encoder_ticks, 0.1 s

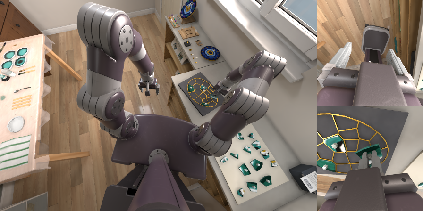R joints 24 45 26 82 -1 28 9, 448 -363 842, -2 0 -100, -54 -84 1, 12. L joints -13 10 24 126 0 20 13, 327 126 964, 0 0 -100, 0 -100 0, 94. Torso joints 738. Base. Camera -3 8 1588, 36 6 -93, 17 -99 0
2322,2563,2343,2978,2040,2370,2150,12,1897,2163,2320,3477,2046,2280,2201,94,738,0,0,2048

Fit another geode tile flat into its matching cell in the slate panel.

2264,2659,2278,2849,2051,2462,2284,0,1898,2163,2320,3477,2047,2280,2199,94,738,0,0,2048
